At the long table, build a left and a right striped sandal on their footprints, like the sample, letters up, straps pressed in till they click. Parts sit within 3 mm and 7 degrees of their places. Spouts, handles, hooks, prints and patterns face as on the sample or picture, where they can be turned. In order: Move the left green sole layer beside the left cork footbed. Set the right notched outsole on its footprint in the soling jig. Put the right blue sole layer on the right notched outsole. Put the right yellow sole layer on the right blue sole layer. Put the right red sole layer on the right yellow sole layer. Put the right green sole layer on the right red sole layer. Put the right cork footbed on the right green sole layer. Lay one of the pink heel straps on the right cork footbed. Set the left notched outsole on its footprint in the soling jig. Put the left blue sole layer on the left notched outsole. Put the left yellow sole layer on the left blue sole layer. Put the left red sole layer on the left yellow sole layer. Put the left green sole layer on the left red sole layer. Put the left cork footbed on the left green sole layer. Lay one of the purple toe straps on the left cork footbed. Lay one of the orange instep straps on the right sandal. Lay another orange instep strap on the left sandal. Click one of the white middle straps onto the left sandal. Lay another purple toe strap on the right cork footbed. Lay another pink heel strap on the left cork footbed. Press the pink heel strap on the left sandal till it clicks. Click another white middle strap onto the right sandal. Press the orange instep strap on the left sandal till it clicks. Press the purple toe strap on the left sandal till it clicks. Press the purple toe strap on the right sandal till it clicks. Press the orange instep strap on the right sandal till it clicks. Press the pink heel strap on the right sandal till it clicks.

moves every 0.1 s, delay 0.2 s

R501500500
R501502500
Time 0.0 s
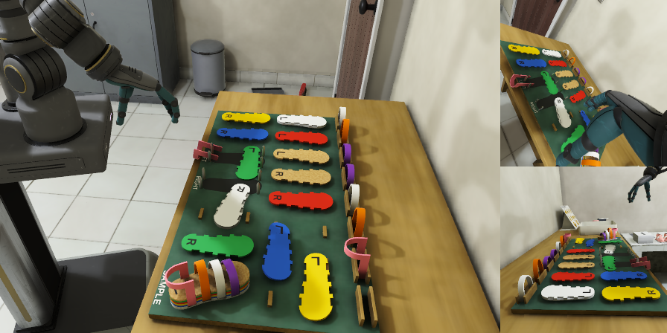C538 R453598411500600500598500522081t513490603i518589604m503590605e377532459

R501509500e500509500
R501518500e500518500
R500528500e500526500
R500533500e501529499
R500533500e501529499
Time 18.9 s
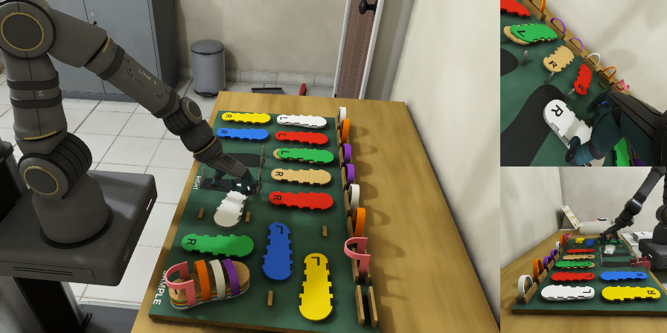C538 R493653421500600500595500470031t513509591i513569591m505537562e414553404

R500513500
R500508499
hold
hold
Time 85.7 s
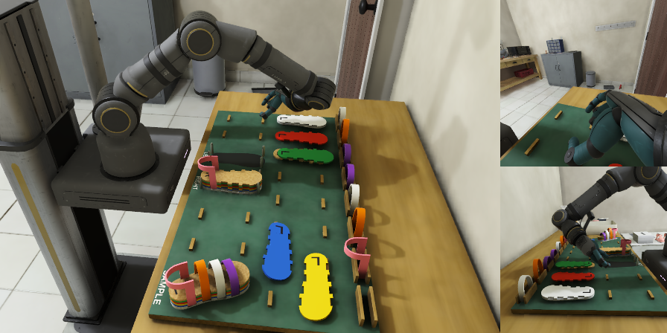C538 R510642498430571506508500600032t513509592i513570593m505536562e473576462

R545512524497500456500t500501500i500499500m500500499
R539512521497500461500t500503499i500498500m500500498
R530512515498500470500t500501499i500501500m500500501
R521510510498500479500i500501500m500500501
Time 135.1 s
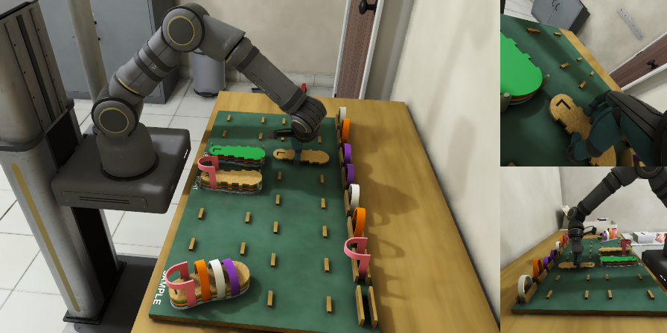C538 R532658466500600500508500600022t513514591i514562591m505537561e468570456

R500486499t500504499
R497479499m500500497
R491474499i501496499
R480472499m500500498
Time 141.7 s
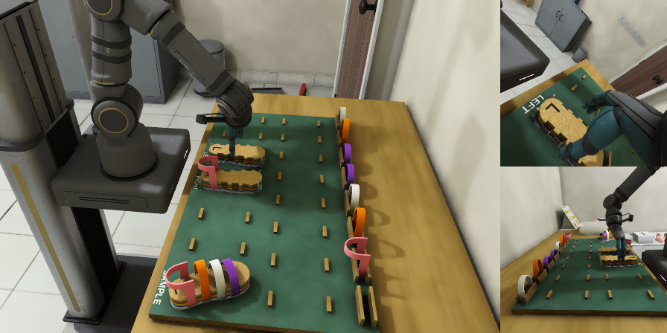C538 R492647464498600501509500600069t513499604i517581605m503580605e433553452

R566494499499500492500t500500501i500499500e542513508
R569494499499500492500t500498500
R570495499499500491500
R571495499499500491500
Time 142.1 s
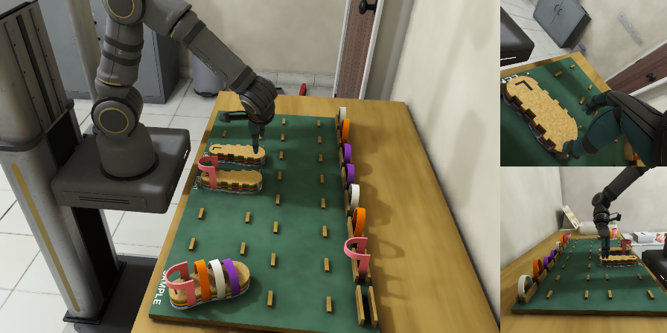C538 R508645464504600500509500600060t513505604i517577605m503578605e444556454

R571495499499500491500
R571495499499500491500
R571495499499500491500
R569496499499500491500
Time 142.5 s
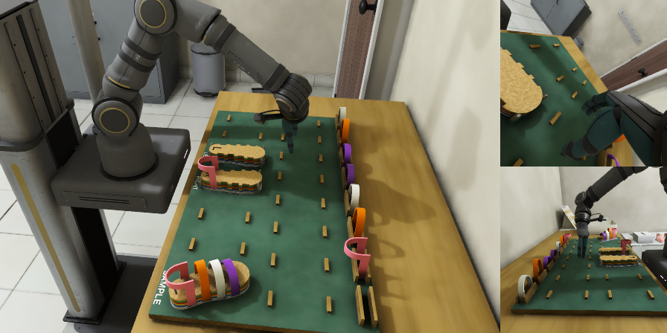C538 R530643463512599499509500600064t513502604i517578605m503578605e457562455

R564497499500500492500
R555498499500500493500
R542499499
R529500499500500496500
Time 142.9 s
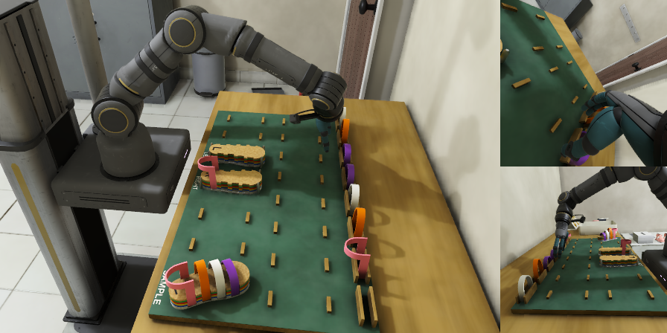C538 R552642463520598498509500600064t513501604i517578605m503578605e470572455

R517501499
hold
hold
hold
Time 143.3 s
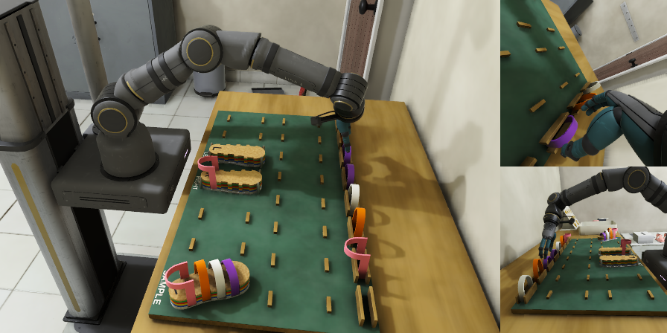C538 R563642463524597498508500600064t513501604i517578605m503578605e477581453

hold
hold
R500503499500501499500
R499508499
R499514499
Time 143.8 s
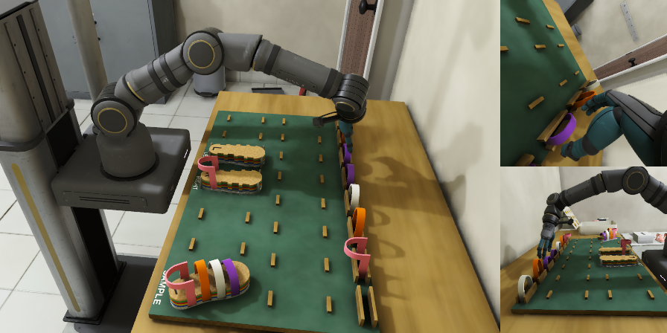C538 R564643463525597498509500600064t513501604i517578605m503578605e478581453

R499518499
R500518499
R500514500e503505503
hold
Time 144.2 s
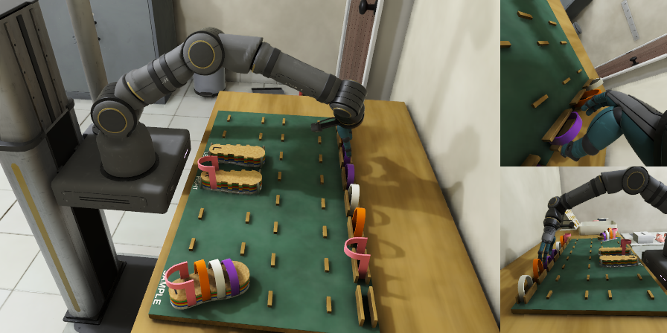C538 R563647463526597498509500600064t513501604i517578605m503578605e478581453

R500504500
hold
hold
hold
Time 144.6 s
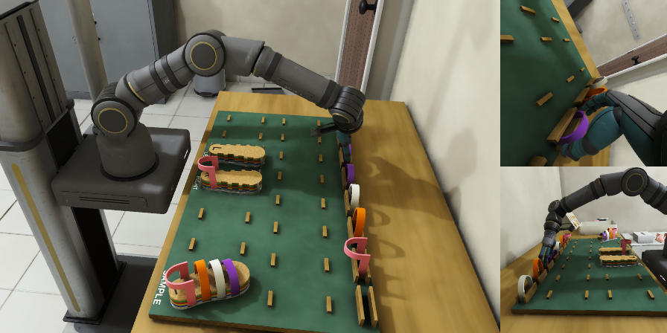C538 R564649463526597498509500600064t513501604i517578605m503578605e478583454

Rt500506500i500495500m500495500
hold
Rt500506500i500495500m500495500
Rt500502500i500499500m500499500
Rt500502500i500499500m500499500
hold
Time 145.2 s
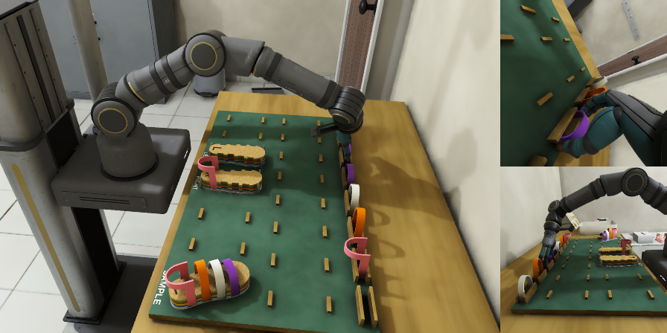C538 R564650463526597498509500600053t513507604i517573605m503573605e479583454

R500498499
R500495499t500502500
R499487499i500498500
R499479499
R491473500m500499500
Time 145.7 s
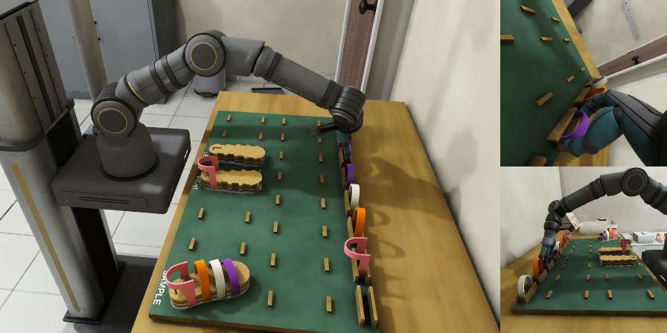C538 R564649463526597498509500600052t513508604i517573605m503572605e478583454

R477472500
R460475499
R445482499t500502500
R435490498
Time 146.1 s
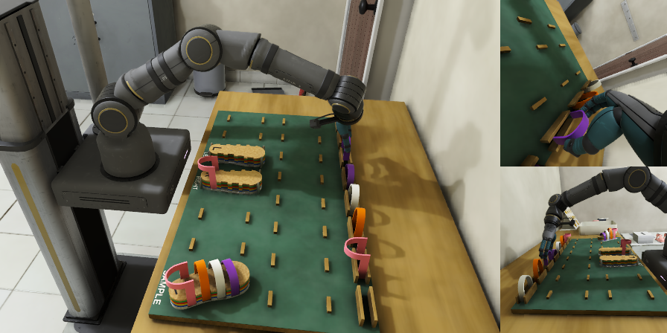C538 R561642463526597498509500600052t513508604i517572605m503572605e476579454

R430495499
R427498499
R426500499
R426501499
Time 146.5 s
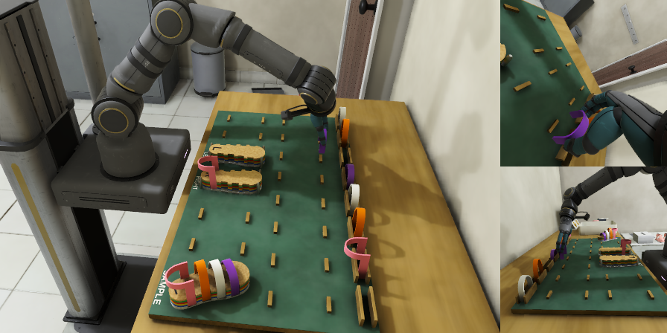C538 R544638462526596498510500600052t513508604i517572605m503572605e461565455

R427501499
R431502499
R438505499
R450507499
